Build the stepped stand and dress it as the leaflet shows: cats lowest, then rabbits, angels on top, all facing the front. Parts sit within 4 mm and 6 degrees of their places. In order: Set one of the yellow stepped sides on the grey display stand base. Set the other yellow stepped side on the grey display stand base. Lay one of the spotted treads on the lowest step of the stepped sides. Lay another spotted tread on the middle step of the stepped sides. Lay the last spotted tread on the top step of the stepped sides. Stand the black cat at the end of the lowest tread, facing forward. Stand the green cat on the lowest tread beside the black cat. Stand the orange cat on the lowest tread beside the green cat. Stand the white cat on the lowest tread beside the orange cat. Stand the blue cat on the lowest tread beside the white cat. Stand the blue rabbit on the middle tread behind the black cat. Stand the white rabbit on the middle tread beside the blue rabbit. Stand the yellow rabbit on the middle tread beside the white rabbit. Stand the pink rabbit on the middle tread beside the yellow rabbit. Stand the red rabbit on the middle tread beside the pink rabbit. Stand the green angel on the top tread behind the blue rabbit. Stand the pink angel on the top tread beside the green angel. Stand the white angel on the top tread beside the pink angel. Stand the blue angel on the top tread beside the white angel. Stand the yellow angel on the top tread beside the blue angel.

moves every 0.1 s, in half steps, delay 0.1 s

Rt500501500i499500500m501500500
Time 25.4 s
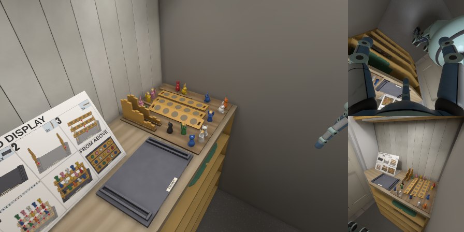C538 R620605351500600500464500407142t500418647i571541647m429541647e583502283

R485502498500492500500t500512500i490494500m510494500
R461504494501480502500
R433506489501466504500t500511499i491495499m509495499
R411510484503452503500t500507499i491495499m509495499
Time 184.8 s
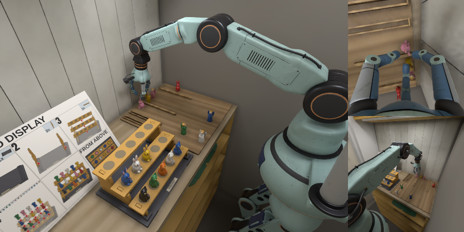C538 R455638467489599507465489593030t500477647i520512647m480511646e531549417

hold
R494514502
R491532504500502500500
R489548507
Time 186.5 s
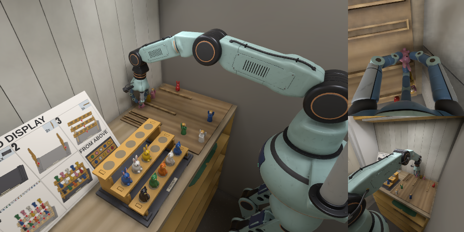C538 R452650469489599508466489593020t500483648i514508648m483510647e529561419

Rt500510495i490494494m511494494
hold
Rm510494495
hold
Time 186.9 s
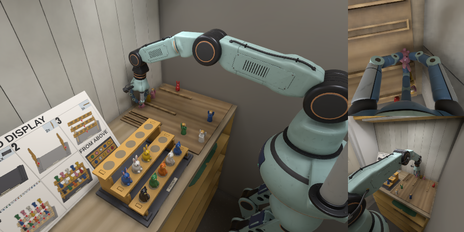C538 R452651469489599508466489593017t500484646i513508646m485510646e529561419

Rt500508497
hold
R500496500
R501476498500498500500
R503452489500492500500
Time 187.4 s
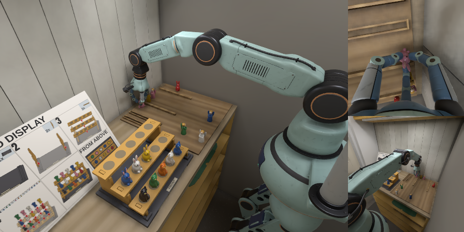C538 R452649468489599508465489593017t500484647i513508646m485510646e529559419

R511440464501474498500
R519442439502454493500
R523452424502444491500t500509496m510492495
R524460419500440492500t500510495i489494494m511492494
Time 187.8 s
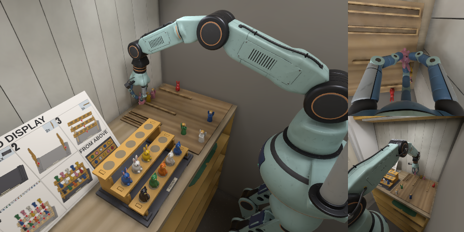C538 R455638459490599506444489582017t500484647i513508646m485510646e531546415

R526464417498438492500t500511495i488493493m513491493
R526464419498438492500i487492493
R526466419498438494500i488492493
R524466417498438494500
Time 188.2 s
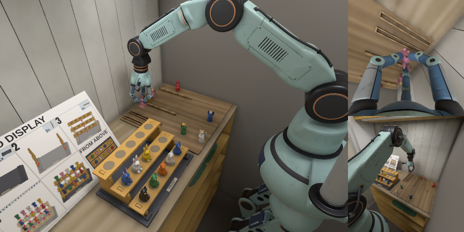C538 R460630441492600502413492548016t500484647i513508646m484509646e535530406

R524464419498438494500
R526464417497436495500
R526466417497436497500
R524466419497438497500
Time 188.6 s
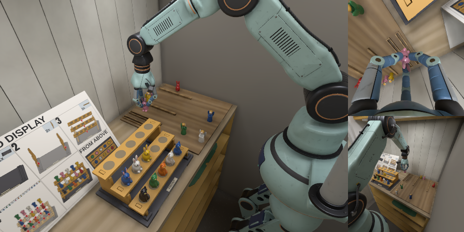C538 R466621421495600498400495496016t500484647i513508646m484509646e541516395

R524464419495438497500
R524466419495438497500
R526466419495438497500
R526466419494438500500t500510496i490494495m512492494
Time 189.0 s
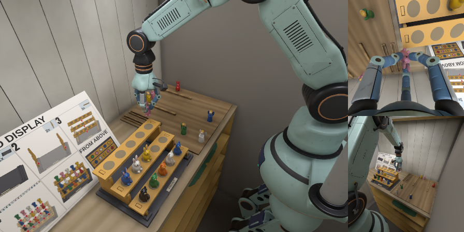C538 R471615405498600494410496457016t500484647i513508646m484509646e545510389

R524466417494438500500t500511495i489493494m513491493
R524472419494438500500m514491492
R524490419492438502500t499510496i490494495m512492494
R523516422492440502500t499508496i493495496m510493495
